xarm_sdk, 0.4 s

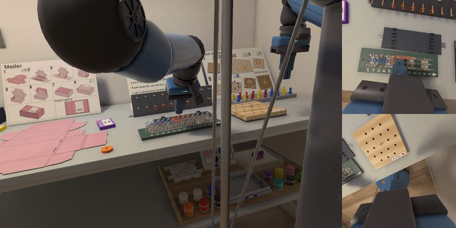R 435 -187 163, 14 0 -99, 0 -100 0, 2. L 410 174 79, 56 17 -81, 24 -97 -4, 1. Base. Camera -223 172 250, 96 4 -28, 2 -100 -8
right.set_servo_cartesian([435.0, -186.9, 163.0, 179.9, -8.0, 0.2])
right.set_gripper_position(14)
left.set_servo_cartesian([409.7, 174.3, 79.4, -177.4, -35.5, 12.2])
left.set_gripper_position(11)
base.move(0.0, 0.0, 0.0)

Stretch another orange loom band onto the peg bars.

right.set_servo_cartesian([434.7, -186.8, 163.2, 179.9, -8.1, 0.2])
right.set_gripper_position(52)
left.set_servo_cartesian([408.1, 176.5, 78.2, -179.7, -38.2, 18.1])
left.set_gripper_position(48)
